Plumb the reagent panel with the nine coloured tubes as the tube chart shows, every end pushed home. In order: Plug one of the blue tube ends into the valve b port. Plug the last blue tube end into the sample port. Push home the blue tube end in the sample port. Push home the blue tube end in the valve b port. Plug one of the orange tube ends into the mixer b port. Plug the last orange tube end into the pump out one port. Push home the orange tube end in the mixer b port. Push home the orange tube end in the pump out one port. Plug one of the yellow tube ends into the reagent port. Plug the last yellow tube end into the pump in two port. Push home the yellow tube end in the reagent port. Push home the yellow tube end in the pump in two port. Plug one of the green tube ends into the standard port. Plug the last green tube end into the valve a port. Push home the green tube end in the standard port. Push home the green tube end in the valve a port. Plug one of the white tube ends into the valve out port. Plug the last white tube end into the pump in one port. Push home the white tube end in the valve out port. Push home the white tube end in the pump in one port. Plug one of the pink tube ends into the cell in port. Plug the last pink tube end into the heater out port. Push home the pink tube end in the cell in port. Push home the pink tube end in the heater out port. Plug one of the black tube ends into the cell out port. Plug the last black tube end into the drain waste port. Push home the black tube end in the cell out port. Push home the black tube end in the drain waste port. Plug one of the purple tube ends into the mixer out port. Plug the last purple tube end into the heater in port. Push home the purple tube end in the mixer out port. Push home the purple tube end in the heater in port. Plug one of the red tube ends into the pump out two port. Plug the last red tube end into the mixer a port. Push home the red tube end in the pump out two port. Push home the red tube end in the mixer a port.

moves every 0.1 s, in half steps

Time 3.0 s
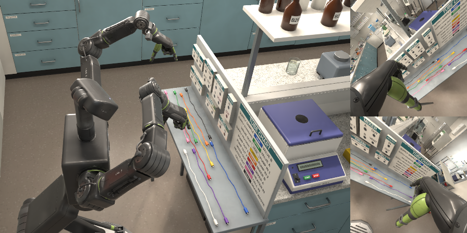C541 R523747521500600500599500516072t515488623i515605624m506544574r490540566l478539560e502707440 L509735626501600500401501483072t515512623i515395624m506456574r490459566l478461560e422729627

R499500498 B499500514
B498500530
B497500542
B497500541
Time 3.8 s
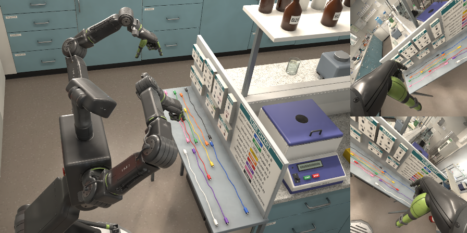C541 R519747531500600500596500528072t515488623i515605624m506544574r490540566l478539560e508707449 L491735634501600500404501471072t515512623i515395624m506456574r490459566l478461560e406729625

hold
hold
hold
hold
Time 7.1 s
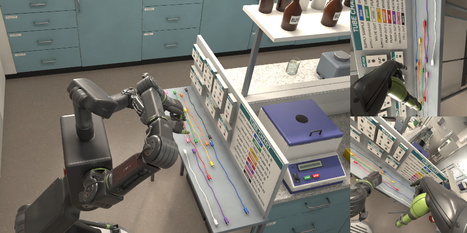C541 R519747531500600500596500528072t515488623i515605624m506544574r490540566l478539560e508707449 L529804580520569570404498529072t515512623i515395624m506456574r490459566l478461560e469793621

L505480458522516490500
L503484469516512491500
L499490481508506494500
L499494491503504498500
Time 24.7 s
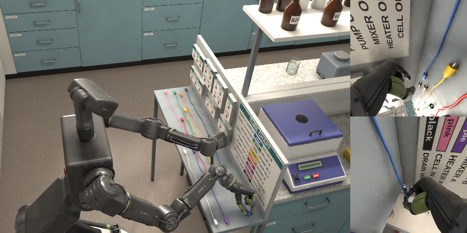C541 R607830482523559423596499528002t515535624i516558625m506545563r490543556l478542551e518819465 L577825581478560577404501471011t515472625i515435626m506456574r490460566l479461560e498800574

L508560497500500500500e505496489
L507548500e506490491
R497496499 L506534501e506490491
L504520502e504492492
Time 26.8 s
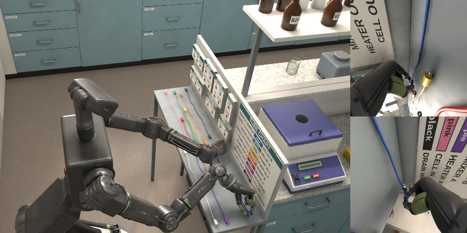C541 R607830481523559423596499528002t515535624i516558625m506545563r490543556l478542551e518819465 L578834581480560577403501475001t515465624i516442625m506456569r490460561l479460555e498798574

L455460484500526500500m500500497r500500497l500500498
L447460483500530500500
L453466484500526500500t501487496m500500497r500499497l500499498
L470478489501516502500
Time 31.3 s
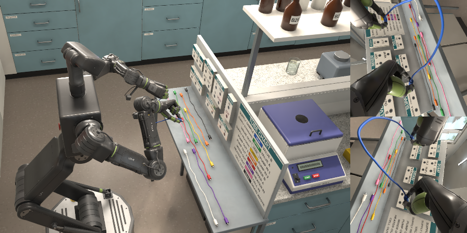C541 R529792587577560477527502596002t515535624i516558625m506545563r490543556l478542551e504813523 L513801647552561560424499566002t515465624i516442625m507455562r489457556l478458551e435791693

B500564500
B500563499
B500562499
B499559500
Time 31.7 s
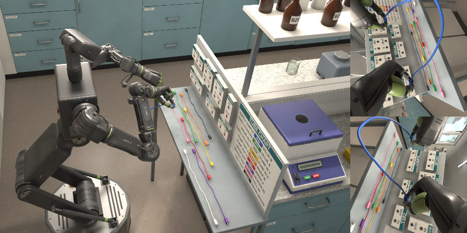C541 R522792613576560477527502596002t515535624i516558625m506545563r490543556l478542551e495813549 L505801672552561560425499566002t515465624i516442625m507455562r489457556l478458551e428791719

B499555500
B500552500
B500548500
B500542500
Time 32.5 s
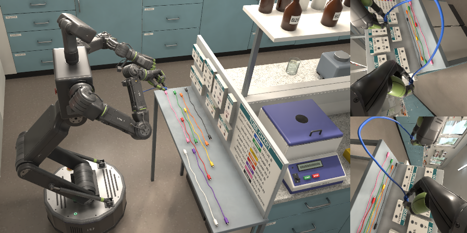C541 R512792646576560477528502596002t515535624i516558625m506545563r490543556l478542551e485813584 L495801705552561560425500566002t515465624i516442625m507455562r489457556l478458551e417791754

B500511500
hold
hold
hold
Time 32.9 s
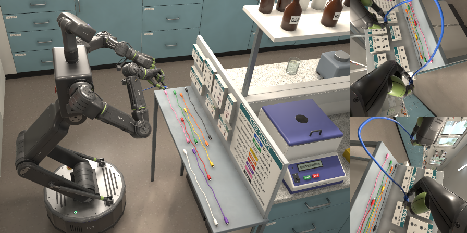C541 R511792647576560477527502596002t515535624i516558625m506545563r490543556l478542551e484813586 L495801706552561560425499566002t515465624i516442625m507455562r489457556l478458551e417791757

hold
Lt502487496i502512496
hold
hold
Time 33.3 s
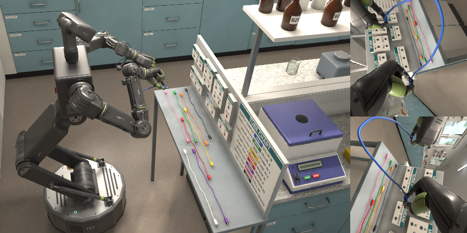C541 R511792647576560477527502596002t515535624i516558625m506545563r490543556l478542551e484813587 L495801707552561560425499566002t515465624i516441625m507455562r489457556l478458551e416791757

hold
hold
R506486520500494500500e517474500 L516506491500506500500
R516472545500488500500e534446501 L534516486500512500500
R527460564500482500500e538432510 L549524483500518500500
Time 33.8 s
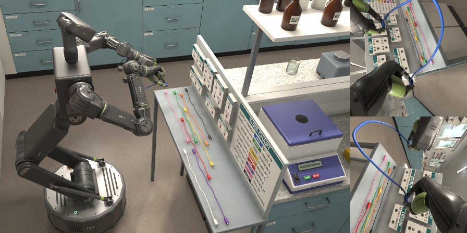C541 R513789652577560480523502597002t515535624i516558625m506545563r490543556l478542551e488808587 L498803705554561558427499569002t515465624i516441625m507455562r489457556l478458551e417792756

R532456575501478502500e535424512 L560528481500520500500
R531454581501476502500e532418512 L564528480499522498500
R532454578501474502500e527420511 L566526479499526498500
R530462569501468502500e518442505 L571520480498532501500
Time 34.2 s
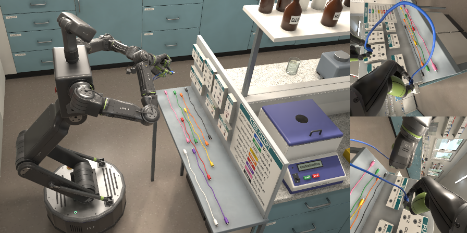C541 R520780670579561493507503600002t515535624i516558625m506545563r490543556l478542551e494791590 L512810701563561548440499580002t515465624i516441625m507455562r489457556l478458551e421794754

R531472559502464503500e509464503 L580510486497536502500
R536484548503462505500 L588502491497538502500
R541490542503462505500 L593494497497536502500
R547492533502470503500 L585490504498528501500
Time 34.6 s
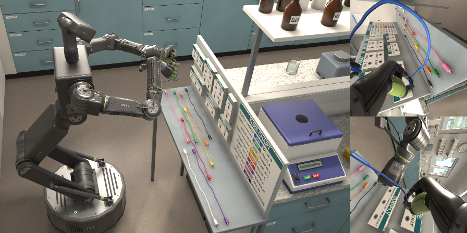C541 R528777682576564514481501598002t515535624i516558625m506545563r490543556l478542551e496785591 L531812699571564529463499593002t515465624i516441625m507455562r489457556l478458551e429790751

R550494527501482502500 L573490508497518499500
R541496518500492500500 L552494508
R528498510 L533496506
R514496503 L514494503
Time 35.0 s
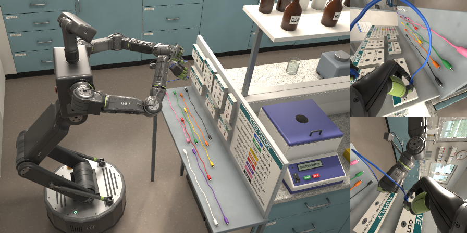C541 R538777687574565520473502596002t515535624i516558625m506545563r490543556l478542551e496783594 L544811701573564523470500595002t515465624i516441625m507455562r489457556l478458551e436787746

R503496498 L503494501
hold
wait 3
L498498497
R497498495
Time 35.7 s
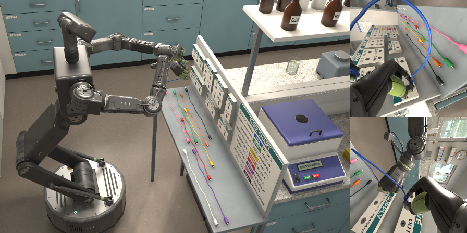C541 R539776687574564520473501596002t515535624i516558625m506545563r490543556l478542551e496782594 L545811701573564523470500595002t515465624i516441625m507455562r489457556l478458551e437787746

hold
hold
hold
L504498502504504495500
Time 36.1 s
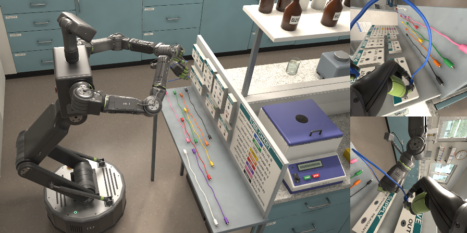C541 R538776687574564520473501596002t515535624i516558625m506545563r490543556l478542551e496783594 L545811701574564523470500595002t515465624i516441625m507455562r489457556l478458551e437787746

L509496506504508492500
R499498498 L509496506503506493500
L507496503
L504498499
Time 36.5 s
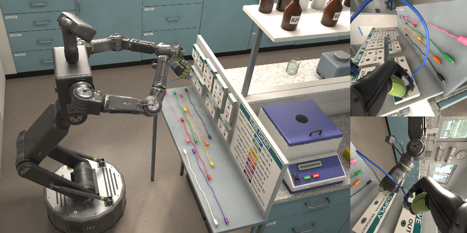C541 R538777687574564520473501596002t515535624i516558625m506545563r490543556l478542551e496783594 L547811703577560521474499596002t516465624i516441625m507455562r489457556l478458551e437788746

L506496498
hold
L503498501
hold
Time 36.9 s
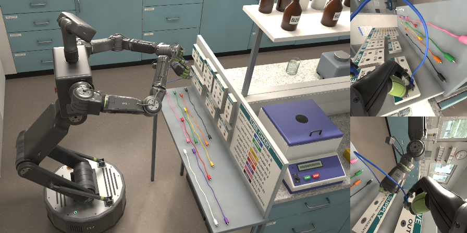C541 R538776687574564520473501596002t515535624i516558625m506545563r490543556l478542551e496783594 L547811703577561521474499596002t517465624i516441625m507455562r489457556l478458551e437788745

L503498501
hold
Lt500484494i503516494m500500501r500500501
L505496504t501473488i505526487l501501501
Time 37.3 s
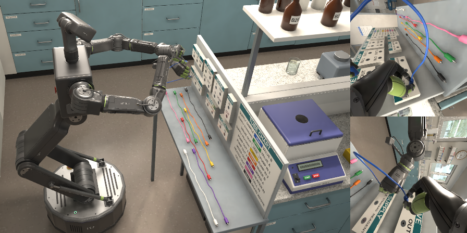C541 R538776687574564520473501596002t515535624i516558625m506545563r490543556l478542551e496783594 L547811703577561521474499596001t517464624i516441625m507455563r489458556l478458551e437788745

L509496506t502466483i507533482
L509496506i506534481
L510498508502500499500r500499499
L513498508502502499500l500499499
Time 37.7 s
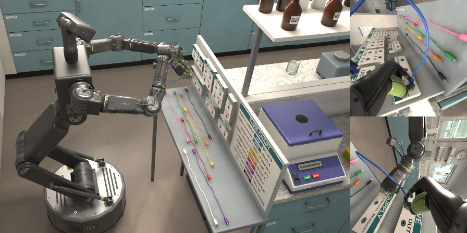C541 R538776687574564520473501596002t515535624i516558625m506545563r490543556l478542551e496783594 L548811703577561521475499597000t517463624i517442625m507455563r490457556l478459552e438788744

L514498510m500500499
L511498509500500500500
hold
hold
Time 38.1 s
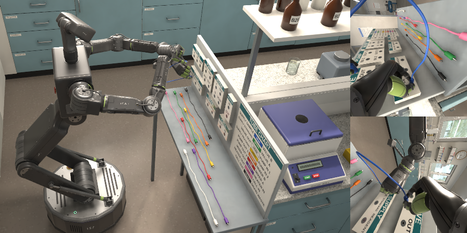C541 R538776687574564520473501596002t515535624i516558625m506545563r490543556l478542551e496783594 L548811703577561520476499597000t518463624i517442625m507455562r490457556l478458551e438788744

L510498508
Lt500475489i504526488
L507498503502500499500t500491497i501510497
L503498501500500500500t500501500i500499500
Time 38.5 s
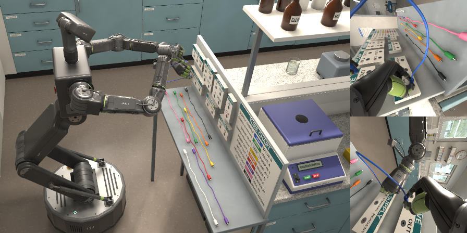C541 R538776687574564520473501596002t515535624i516558625m506545563r490543556l478542551e496783594 L548810703577561519476499597001t518464624i516441625m507455562r490457556l478458551e438787744

L500498500t500503500i500497500
L497498499501498494500t500504500i500496500
L488502493506498484500
L476504490508496473500
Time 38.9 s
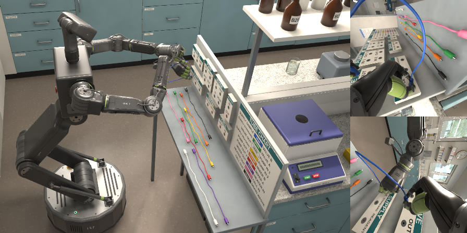C541 R539777687574565520473501596002t515535624i516558625m506545563r490543556l478542551e496783594 L548811703581555522475499597007t518468624i516437626m507455562r490457556l478458551e437789745

L470506489509496467500t498502500i499500500m500501505r500501502l500500502
L470506489510496464500i499500500m500501506r500502506l501502505
L474506486510496464500t498502500m500501509r500502504l501503506
R501498497 L479504488510496469500i499499500r500501507l500501503
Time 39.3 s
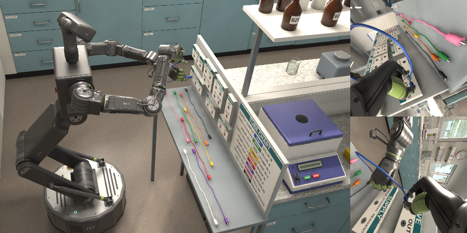C541 R538777687574564520473501596002t515535624i516558625m506545563r490543556l478542551e496783594 L542812701591531527472499596008t516470624i516437626m507456570r490459561l478460556e428799748

L488500493506498481500t499501501m500500505r500501505l500500502
L495498496l500500502
Lt499500500m500500502
L499498498502500499500r500500501
Ll501500501
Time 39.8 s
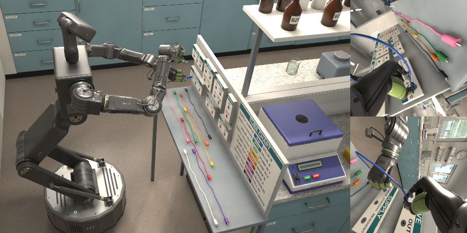C541 R539776687574564520473501596002t515535624i516558625m506545563r490543556l478542551e496782594 L541812701593525528471499596009t515470624i515436626m507456574r490460565l478460558e425804747

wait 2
Ll500501501
L501496497t500496500i501506500
L504498499
L507498500500498500500t500496500i501506500
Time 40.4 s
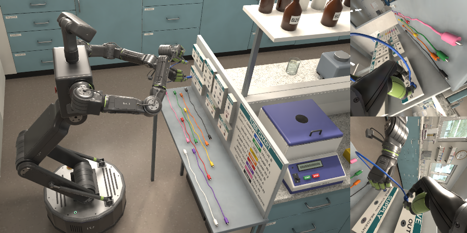C541 R538776687574564520473501596002t515535624i516558625m506545563r490543556l478542551e496783594 L542812701593525528471499596005t515468624i516440626m507456574r490460566l478461559e425803747

Lt499496500
Lt499500500i500502499
Lt500496499i501506498m500500499r500500499l501500499
L500498500t500498500i500501500m499500501r500500501l501500500
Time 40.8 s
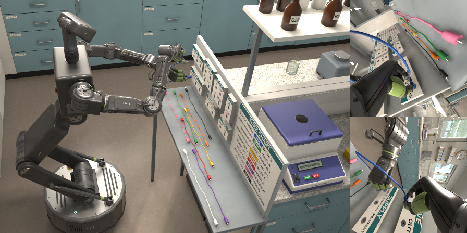C541 R538776687574564520473501596002t515535624i516558625m506545563r490543556l478542551e496783594 L543812701592525529470499595000t515465624i516444625m507456574r490460566l478461559e426804746

L506496501t500497499i500503499m499500500r500500499
L509496503t501493498i501506498m500500498r500500498l500499499
L511496505t501492497i501508497m500500497r500500497l501500497
L512498507t501495499i501505499m500500497r500500497
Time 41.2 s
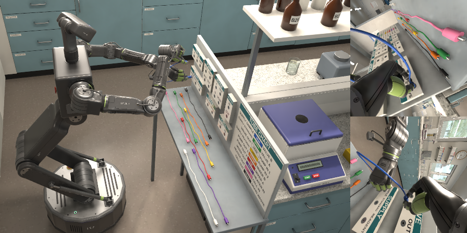C541 R538776687574564520473501596002t515535624i516558625m506545563r490543556l478542551e496783594 L544811702592525529471499596000t515463624i516446624m506456572r490460564l479461558e427803746

Lt500495499m500500497r500500497l500500498
Rt501513496i502490497 Lm500500497r500500497l500499498
Lm500500497r500499498
hold
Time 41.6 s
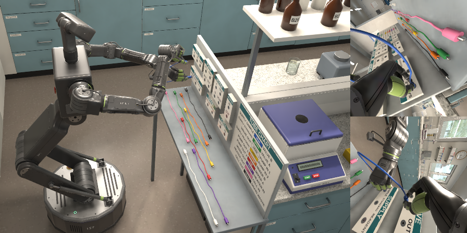C541 R538776687574564520473501596002t515535624i516559625m506545563r490543556l478542551e496783594 L544811702592526529471499596000t516464624i517446625m506456569r490460561l479460555e427802746

hold
hold
Lt500494498i500505498m500500499r500499499l500500499
L513496505
L516496509
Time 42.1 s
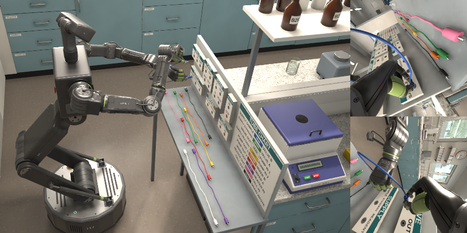C541 R538776687574564520473501596001t515536624i516559625m506545563r490543556l478542551e496783594 L544811701592526529471499596000t516464624i517447624m506456567r490459560l479460554e427802746

L518496512
L521498512
L521500510
hold
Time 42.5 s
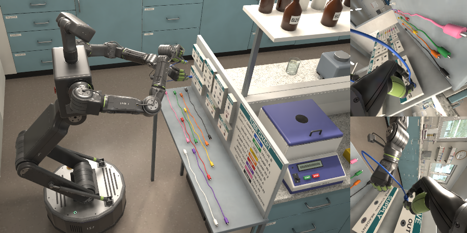C541 R538776686574564520473501596001t515536624i516559625m506545563r490543556l478542551e496783594 L545811702592526528471499596000t516464624i517446624m506456567r490458560l479460554e428802746

L515500511
hold
hold
hold
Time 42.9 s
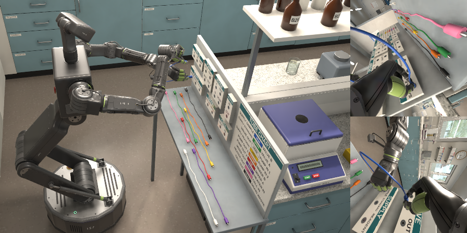C541 R538776686574564520473501596001t515536624i516559625m506545563r490543556l478542551e496783594 L545811702592526528471499596000t516464624i516446624m506456567r490458560l479460554e428802746

R521500505 L510498508
R540500512 L505498504t499497499i500501499m500500501r500500501l500500501
R543500514 L503496501500500500500t499503500i499495500m500500502r500502503l500500503
R533498509 L499496498t499507501i499489501r500501505
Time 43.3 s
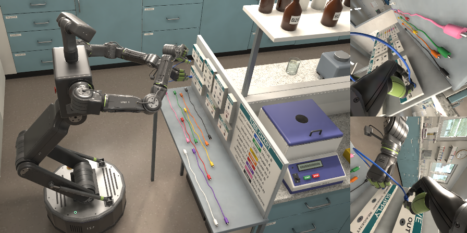C541 R545777689574565520473501596001t515536624i516559625m506545563r490543556l478542551e496781597 L545811702592526529471499596000t516464623i516445624m506456568r490459561l478460555e428802746

R517496503 L489492495t499508501i498489501m500500502r500501505l500500503
R503496498 L475486493t499508501i499490501m500500502r500500502
L456478489t500504500i500496500m500500502r500500502l500500502
L439470486500500500500t500501500i500499500m500500502
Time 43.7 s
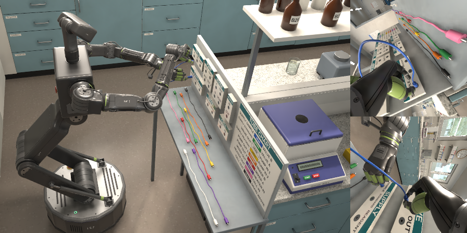C541 R547777689574564520473501596001t515536624i516559625m506545563r490543556l478542551e496780598 L540809701592526529471499596012t515472624i515434625m506456571r490460565l478460558e424803747

L424468484499496506500i500501500m500500502
L414470481497490509500t500499500m500500502l501501501
L406476477494484516500m500500502
L403482475492478520500
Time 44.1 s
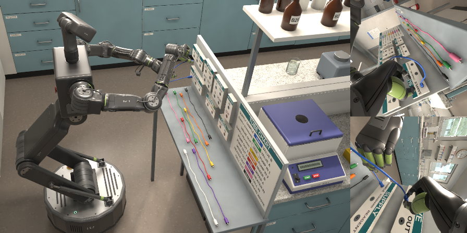C541 R547777689574564520473501596001t515536624i516559625m506545563r490543556l478542551e496780598 L522803698588533534464500593012t515472624i515434625m506456573r490460566l479461559e417805750

L404484484492474520500
Rt502511496i501488496 L411488498491470518500m500500501
L424492528491462516500
L436496556492456513500
